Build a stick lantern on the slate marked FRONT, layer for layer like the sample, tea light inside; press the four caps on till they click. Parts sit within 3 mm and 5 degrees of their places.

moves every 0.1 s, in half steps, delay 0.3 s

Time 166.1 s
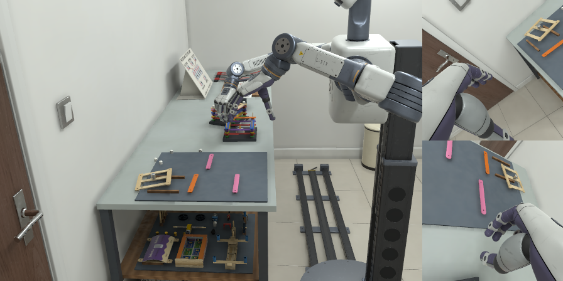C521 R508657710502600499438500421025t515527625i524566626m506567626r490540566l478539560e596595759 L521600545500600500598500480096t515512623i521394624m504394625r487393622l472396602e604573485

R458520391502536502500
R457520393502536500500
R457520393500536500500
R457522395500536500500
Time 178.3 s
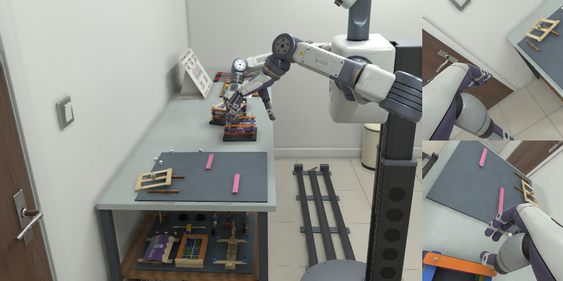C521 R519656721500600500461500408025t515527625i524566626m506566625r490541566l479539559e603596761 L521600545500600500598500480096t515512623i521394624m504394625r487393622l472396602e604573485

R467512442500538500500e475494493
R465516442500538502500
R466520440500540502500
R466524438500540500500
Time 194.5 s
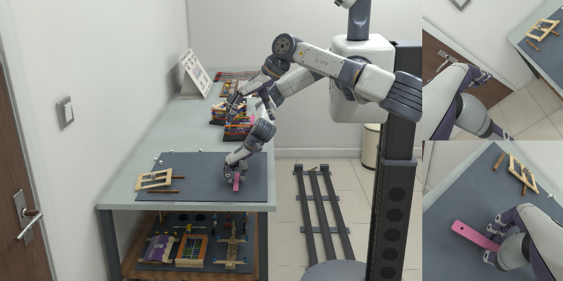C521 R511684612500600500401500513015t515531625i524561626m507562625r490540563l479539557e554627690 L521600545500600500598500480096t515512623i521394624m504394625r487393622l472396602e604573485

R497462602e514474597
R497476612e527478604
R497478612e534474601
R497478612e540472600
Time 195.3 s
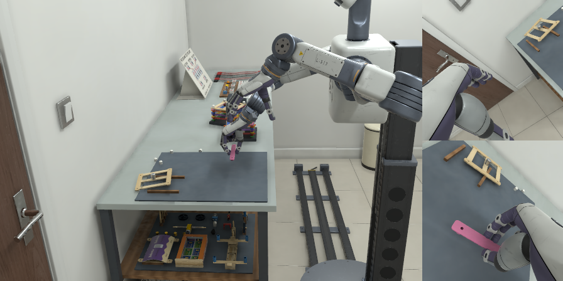C521 R510667647500600500401500513015t515531625i524561626m507562625r490540563l479539557e559616721 L521600545500600500598500480096t515512623i521394624m504394625r487393622l472396602e604573485

R497478612e566468575
R497478612e569466570
R497478612e572466564
R497478612e572466556
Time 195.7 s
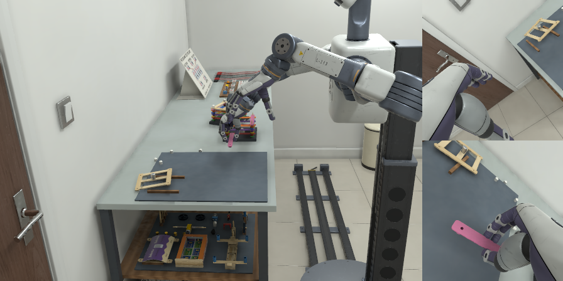C521 R509663669500600500401500513015t515531625i524561626m507562625r490540563l479539557e570610739 L521600545500600500598500480096t515512623i521394624m504394625r487393622l472396602e604573485

R497480610e570468547
R495482613
R497486612
R497490612
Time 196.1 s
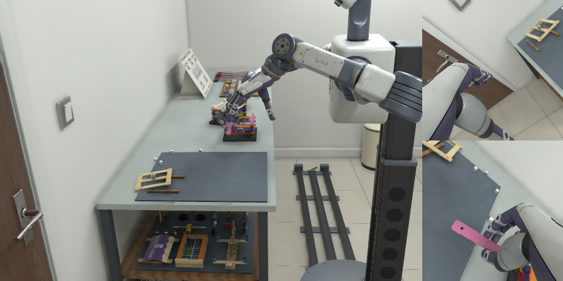C521 R509659692500600500401500513015t515531625i524561626m507562625r490540563l479539557e585603752 L521600545500600500598500480096t515512623i521394624m504394625r487393622l472396602e604573485

R497492612
R497496614
R497496614
R497494610e538480512
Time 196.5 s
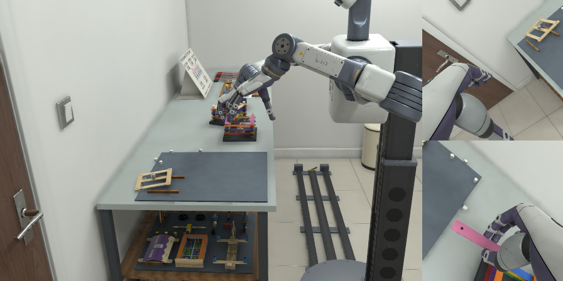C521 R508656715500600500401500513015t515531625i524561626m507562625r490540563l479539557e599598759 L521600545500600500598500480096t515512623i521394624m504394625r487393622l472396602e604573485

R497496604
R497506573
R498518538
R499518514
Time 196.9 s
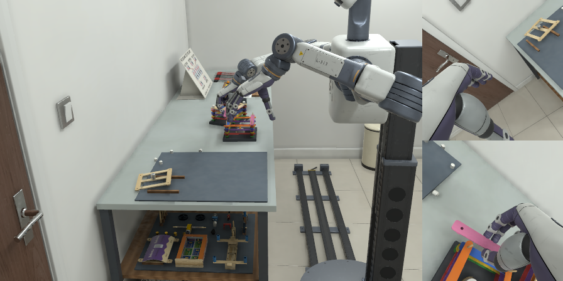C521 R508655738501600500401501513015t515531625i524561626m507562625r490540563l479539557e608594762 L521600545500600500598500480096t515512623i521394624m504394625r487393622l472396602e604573485

hold
hold
hold
R507510497500502502500
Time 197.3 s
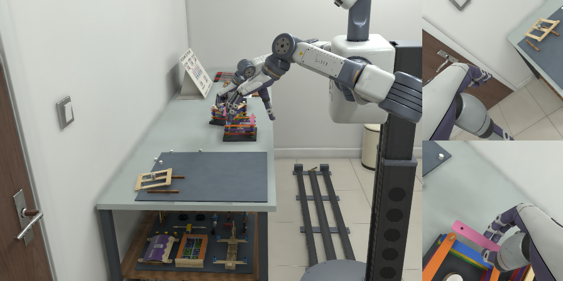C521 R508657746501600500401501513015t515531625i524561626m507562625r490540563l479539557e611594763 L521600545500600500598500480096t515512623i521394624m504394625r487393622l472396602e604574485

R511518496500504502500
R511520498500504502500
R504516501
R500514500
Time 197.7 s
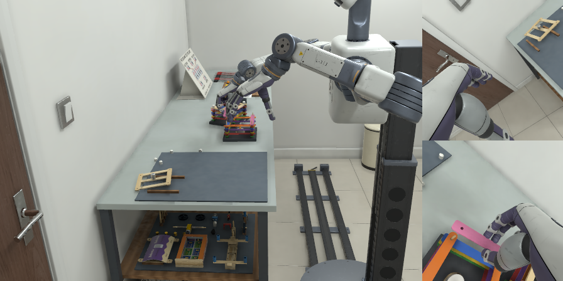C521 R508659746500600500401500514015t515531625i524561626m507562625r490540563l479539557e611594763 L521600545500600500598500480096t515512623i521394624m504394625r487393622l472396602e604574485

R500510500
hold
hold
hold
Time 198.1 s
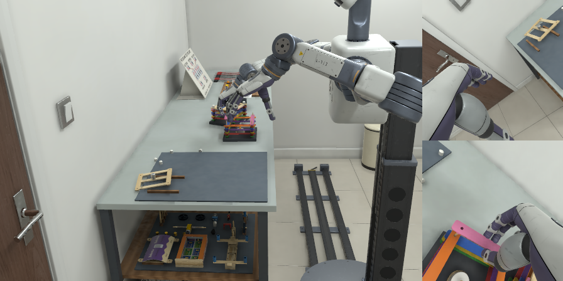C521 R509662745499600500401499515015t515531625i524561626m507562625r490540563l479539557e612595763 L521600545500600500598500480096t515512623i521394624m504394625r487393622l472396602e604574485

hold
hold
R500498502
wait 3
R498504500
R498506502
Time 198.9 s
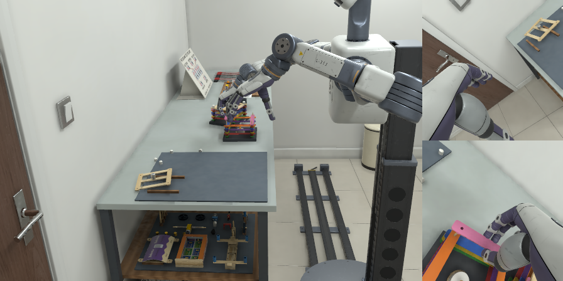C521 R509662746499600500401499515015t515531625i524561626m507562625r490540563l479539557e612595763 L521600545500600500598500480096t515512623i521394624m504394625r487393622l472396602e604574485

R500508500
R500506500
R500508498
R500510500
R500516500
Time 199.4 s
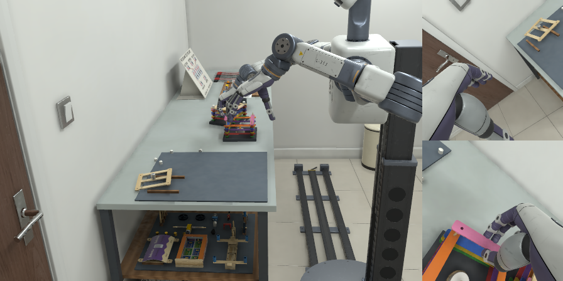C521 R509663746499600500401499515015t515531625i524561626m507562625r490540563l479539557e612596763 L521600545500600500598500480096t515512623i521394624m504394625r487393622l472396602e604574485

R500520500
R500522500
R500520500t500503499
R500512500t500501500i500499500m500499500
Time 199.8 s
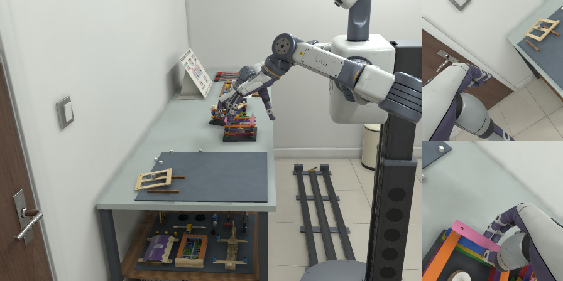C521 R509666746499600500401499515015t515531625i524561626m507562625r490540563l479539557e611596763 L521600545500600500598500480096t515512623i521394624m504394625r487393622l472396602e604574485

Rt500499500i500501500m500501500
Rt500497500i500504500m500504500
Rt500496500i500505500m500505500
Rt500496500
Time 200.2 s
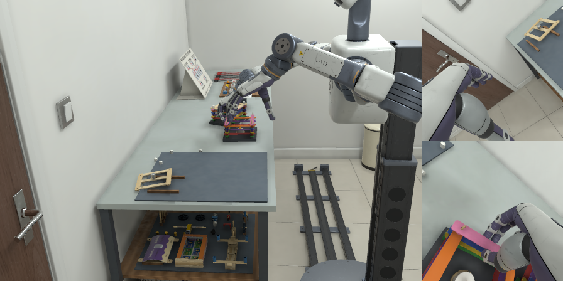C521 R509669746499600500401499515016t515531625i524561626m507562626r490540563l479539557e611598762 L521600545500600500598500480096t515512623i521394624m504394625r487393622l472396602e604574485

Rt500498500i500503500r500500501l500500501
Rr500500502l500500502
Ri499500500
Rt501501500r500500502
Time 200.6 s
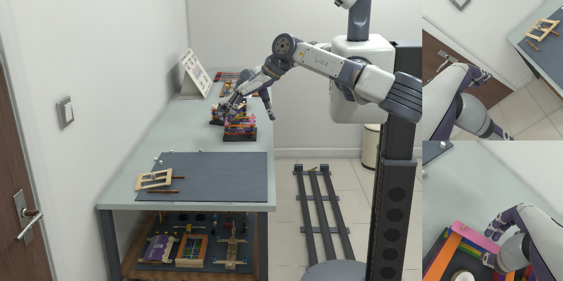C521 R509669746499600500401499515025t514526625i524566626m507567626r490540563l479539557e611598762 L521600545500600500598500480096t515512623i521394624m504394625r487393622l472396602e604574485

Rl500500501
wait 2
R500484500
R500466500t500499500i500501500
R495436495
R489416483t500498500m499501500
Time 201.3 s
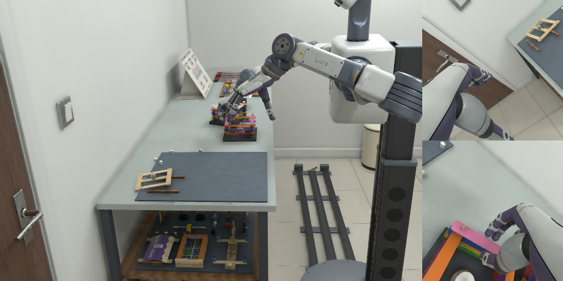C521 R509669746499600500401499515024t515527625i523566626m507567626r490540566l479539559e611598762 L521600545500600500598500480096t515512623i521394624m504394625r487393622l472396602e604574485

R472416459500502500500e470480496
R456430436500506498500i500501500m500502500e443488488
R446446419500508498500e423494480
R440454414500508498500t500499500i500502500e417496474
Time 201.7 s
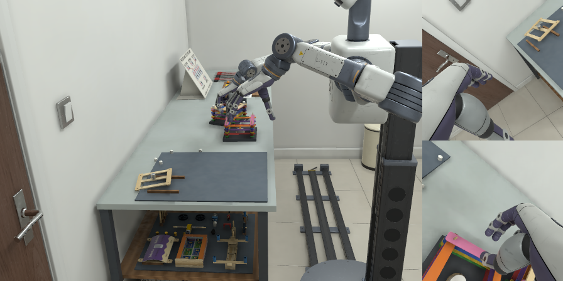C521 R508655744499600500401499515026t515526625i523567626m506567626r490540566l479539559e611595763 L521600545500600500598500480096t515512623i521394624m504394625r487393622l472396602e604574485

R440458414500508500500
R442460414500508500500m500501500
R444460417500508500500t500499500
R447462421500508500500
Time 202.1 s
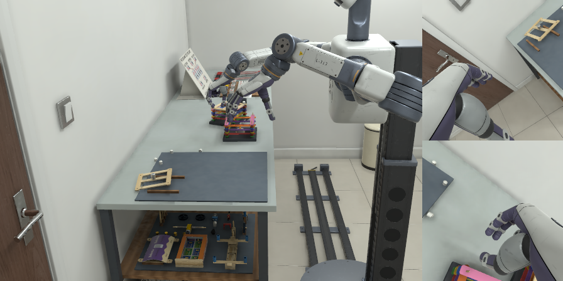C521 R497644728500600500402500520029t515525625i523569626m507569626r490540566l479539559e598593760 L521600545500600500598500480096t515512623i521394624m504394625r487393622l472396602e604573485

R460470438500506500500
R474480460500504500500
R488492481
hold
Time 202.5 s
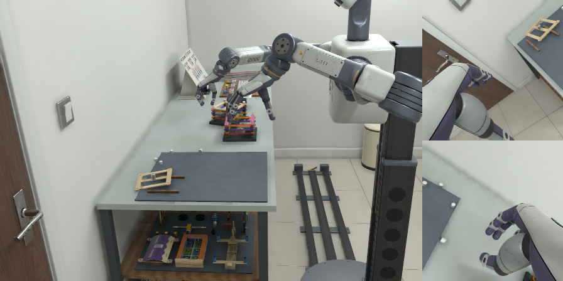C521 R485636711500600500403500526030t515524625i523569626m507570626r490540566l479539559e581592751 L521600545500600500598500480096t515512623i521394624m504394625r487393622l472396602e604573485

hold
hold
R500500500
B500502504
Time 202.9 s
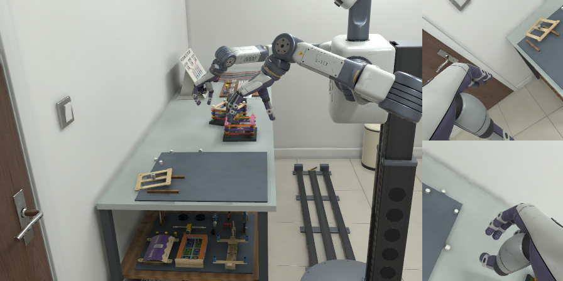C521 R483634707500600500404500527030t515524625i523569626m507570626r490540566l479539559e575591748 L521600545500600500598500480096t515512623i521394624m504394625r487393622l472396602e604573485

B499507514
B499514528
B499522542
B499529554
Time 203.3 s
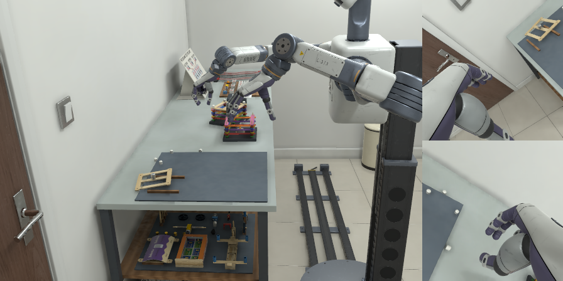C521 R482634706500600500404500526030t515524625i523569626m507570626r490540566l479539559e575591747 L522600544500600500598500481096t515512623i521394624m504394625r487393622l472396602e604573485

B500534564
B501537571
B503537572
B506537572
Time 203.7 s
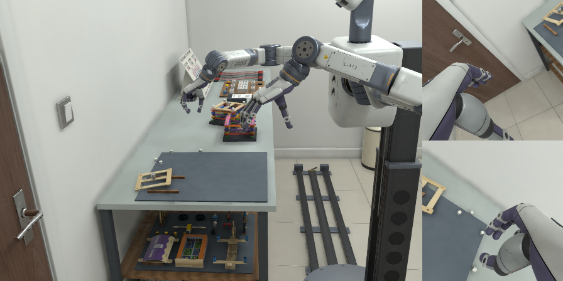C521 R470634675500600500401500513030t515524625i523569626m507570626r490540566l479539559e560591731 L532600520500600500600500494096t515512623i521394624m504394625r487393622l472396602e619573474

B507534567
B507530560
B508525550
B507518537
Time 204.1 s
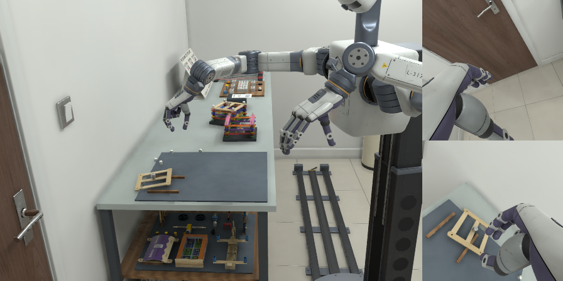C521 R459634622500600500400500491030t515524625i523569626m507570626r490540566l479539559e534591697 L552600484500600500599500516096t515512623i521394624m504394625r487393622l472396602e647573459

B504511523
hold
hold
hold
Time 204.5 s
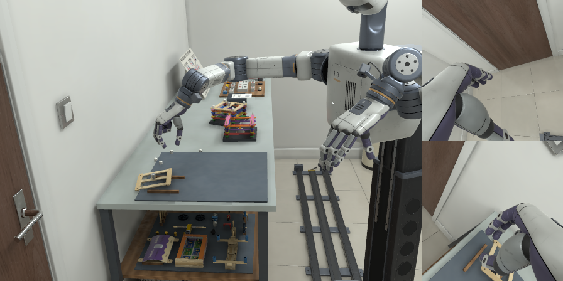C521 R455634587500600501403500478030t515524625i523569626m507570626r490540566l479539559e518591669 L567600463500600501596500529096t515512623i521394624m504394625r487393622l472396602e667573451

R500500502500500500500
hold
hold
hold
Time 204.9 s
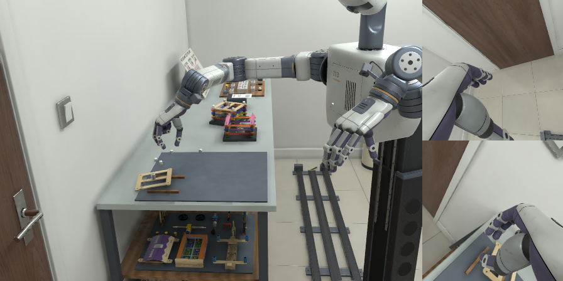C521 R455634588500600500403500477030t515524625i523569626m507570626r490540566l479539559e517591667 L567600464500600500595500530096t515512623i521394624m504394625r487393622l472396602e669573451

hold
R499502504
R494510511
R484522525500500498500
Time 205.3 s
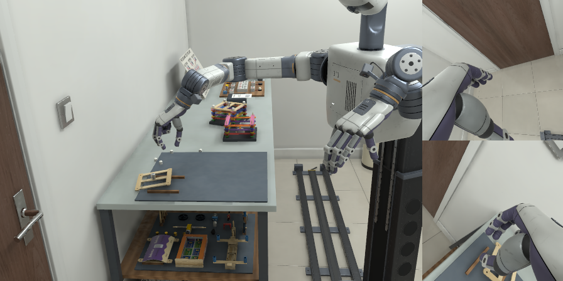C521 R455634587500600500403500477030t515524625i523569626m507570626r490540566l479539559e517591667 L567600463500600500595500530096t515512623i521394624m504394625r487393622l472396602e669573451

R472540547499498496500
R461556569499498494500
R454566582499498494500
R454570582497498493500
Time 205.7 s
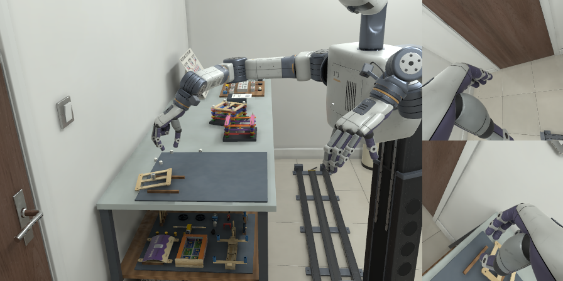C521 R453637590501600500403501477030t515524625i523569626m507570626r490540566l479539559e517592668 L567600463500600500595500530096t515512623i521394624m504394625r487393622l472396602e669573451

R453568580497496495500e512516519
R452568582499496496500
R452566582499498496500
R454568580499498494500
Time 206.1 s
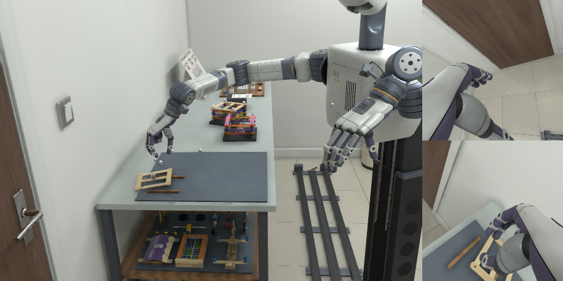C521 R444651606506600499403506475030t515524625i523569626m507570626r490540566l479539559e521597674 L567600463500600500595500530096t515512623i521394624m504394625r487393622l472396602e669573451

R455568576499498494500
R461566567499498496500
R474554546
R487540522
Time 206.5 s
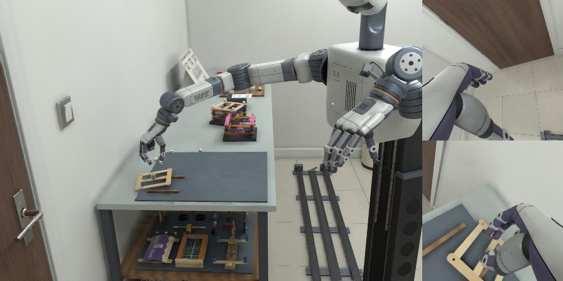C521 R435664623510599499404510473030t515524625i523569626m507570626r490540566l479539559e522601675 L567600463500600500595500530096t515512623i521394624m504394625r487393622l472396602e669573451

R495522505
hold
R500500500
hold
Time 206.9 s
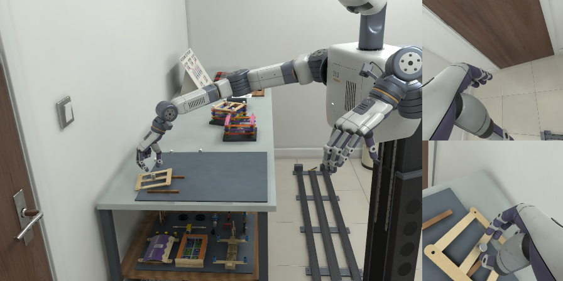C521 R430674631512599498405511472030t515524625i523569626m507570626r490540566l479539559e522606671 L567600463500600500595500530096t515512623i521394624m504394625r487393622l472396602e669573451

hold
R500508502
R499516504
R499520504
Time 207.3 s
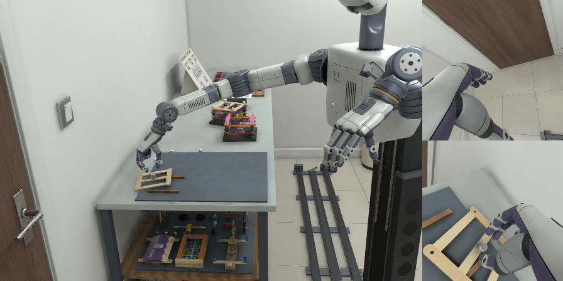C521 R430675631512599498405511472030t515524625i523569626m507570626r490540566l479539559e522607671 L567600463500600500595500530096t515512623i521394624m504394625r487393622l472396602e669573451

R500520502
R502522500502500498500
R504524499
R502522500500500500500
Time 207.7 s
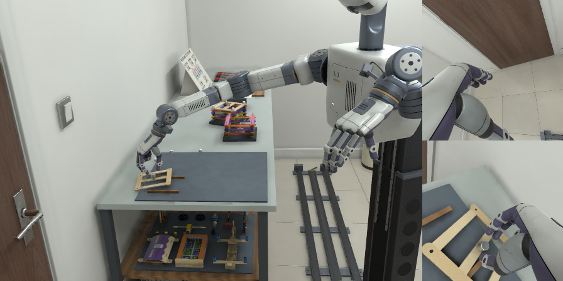C521 R430678632512599498405511472030t515524625i523569626m507570626r490540566l479539559e522608670 L567600463500600500595500530096t515512623i521394624m504394625r487393622l472396602e669573451

R502518500
hold
hold
R500500500
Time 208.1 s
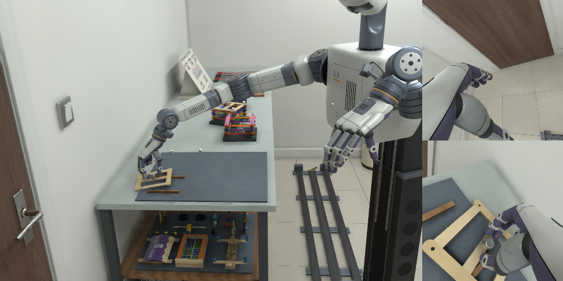C521 R431682632512599499405511472030t515524625i523569626m507570626r490540566l479539559e522610669 L567600463500600500595500530096t515512623i521394624m504394625r487393622l472396602e669573451

Rt500506500i500493500m500494500
hold
Rt500506500i500493500m500494500
Rt500505500i500493500m500494500
Rt500505500i500493500m500494500
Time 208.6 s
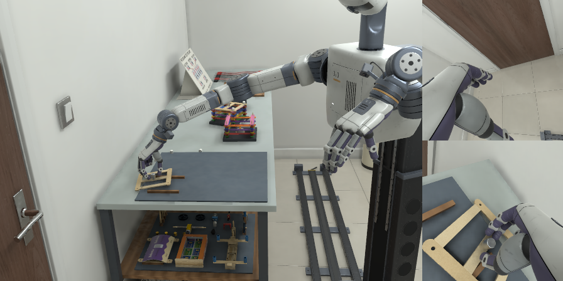C521 R431683632512599499405511472025t515527625i524566626m507567626r490540566l479539559e522611669 L567600463500600500595500530096t515512623i521394624m504394625r487393622l472396602e669573451

Rt500505499i500493499m500494499
Rt500500499i500498499m500494500
Rt500504499i499495499m500498499
Rt500505499i499496499r500500499l500500499
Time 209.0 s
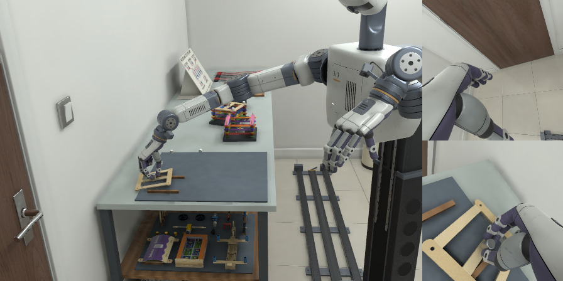C521 R431683632512599499405511472013t515532625i524559627m507560626r490540566l479539559e522611669 L567600463500600500595500530096t515512623i521394624m504394625r487393622l472396602e669573451

Rr500500498l500500498
Rr500500497
Rl501501498
hold
R500498500
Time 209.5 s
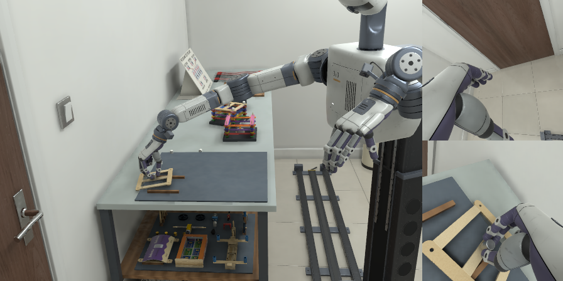C521 R431683632512599499405511472012t515531625i524558626m507558625r490540565l478539559e522611668 L567600463500600500595500530096t515512623i521394624m504394625r487393622l472396602e669573451

R500484500
R502466502e503474517
R513446517500506500500e510464539
R529434535502516500500
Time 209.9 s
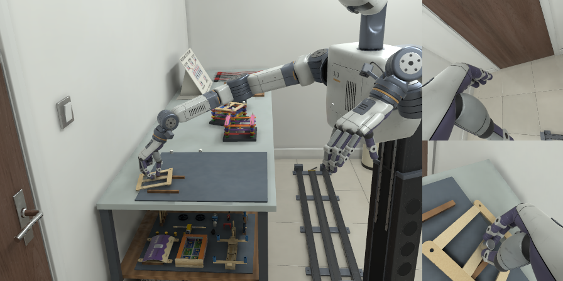C521 R431683632512599499405511472012t515531625i524558626m507558625r490540563l479540557e522611669 L567600463500600500595500530096t515512623i521394624m504394625r487393622l472396602e669573451

R552444556502526500500
R569462572502534502500
R576474584502538500500
R576478584502540500500t502505499
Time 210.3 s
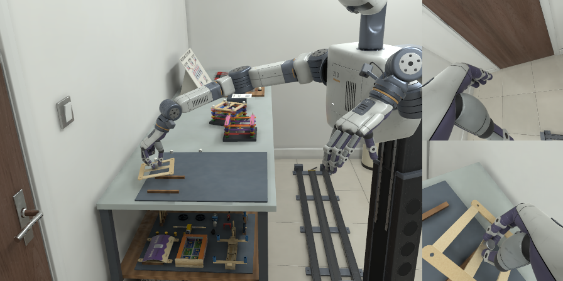C521 R435672636511599499403511479012t514531625i524558626m507558625r490540563l479540557e524604676 L567600463500600500595500530096t515512623i521394624m504394625r487393622l472396602e669573451

R577478582502540500500
R577480582502538500500
R576478584502538500500
R576478584502538500500
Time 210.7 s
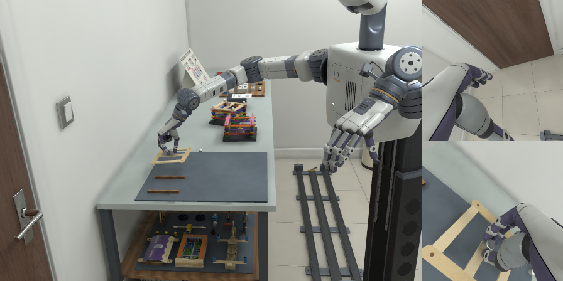C521 R450666653509600497401509506012t514531625i524558626m507558625r490540563l479540557e537598694 L567600463500600500595500530096t515512623i521394624m504394625r487393622l472396602e669573451

R577480582502538500500
R575480581502538500500
R577480582502538500500
R576478584504538501500
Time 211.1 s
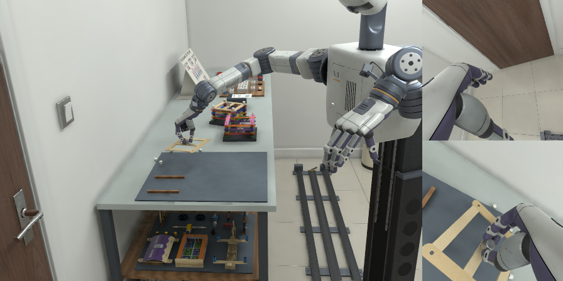C521 R466662670507600496406508533012t515531625i524558626m507558625r490540563l479540557e552592706 L567600463500600500595500530096t515512623i521394624m504394625r487393622l472396602e669573451

R576478584504540501500
R576480584502540500500e575470522
R576482584502540500500e574472516
R576484584502538500500
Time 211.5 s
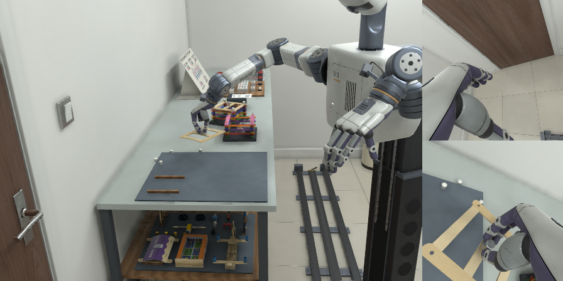C521 R481658686505600497418506557012t515531625i524558626m507558625r490540563l479540557e567585713 L567600463500600500595500530096t515512623i521394624m504394625r487393622l472396602e669573451

R578490584502538498500
R578492584502538500500
R576494584504538501500
R576496584504538501500
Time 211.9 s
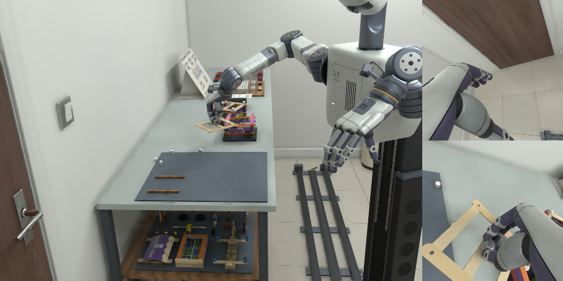C521 R497654704503600497437504578012t515531625i524558626m507558625r490540563l479540557e583578716 L567600463500600500595500530096t515512623i521394624m504394625r487393622l472396602e669573451

R576498584502538500500e556482495
R576496584502538500500e557484494
R575498581504538501500e553482493
R570500574504534501500e540486492
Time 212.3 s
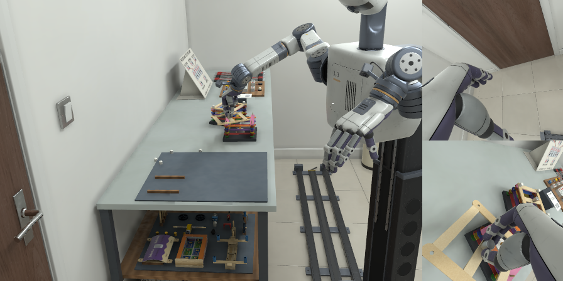C521 R513653721501600498460502592012t515531625i524558626m507558625r490540563l479540557e596572716 L567600463500600500595500530096t515512623i521394624m504394625r487393622l472396602e669573451

R550510553502524500500
R525518528500512500500
R506516509
hold
